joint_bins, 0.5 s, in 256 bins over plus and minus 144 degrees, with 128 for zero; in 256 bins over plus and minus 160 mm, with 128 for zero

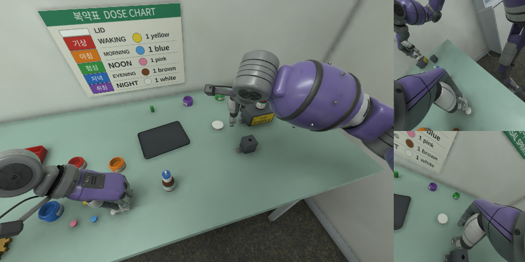R joints 81 55 -55 124 39 -101 78, 493 -232 975, 0 -1 -100, 91 -42 0, 17, tips 15 24 125, 15 69 126, 7 43 74, -10 41 66. L joints 120 61 -122 123 105 -36 -47, 354 129 882, 0 0 -100, 4 100 0, 0, tips 15 -37 125, 16 -58 126, 6 -44 74, -10 -40 66. Torso joints 438. Base. Head -16 47. Camera 160 -22 1321, 65 -19 -73, -28 -96 0

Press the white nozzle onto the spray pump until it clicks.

128 128 128 128 128 128 128 46 128 128 128 128 128 128 128 128 128 128 128 128 129 129 129 129 128 127 130 0 129 120 125 129 135 125 128 128 125 128 128 124 128 128 128 128 128 128
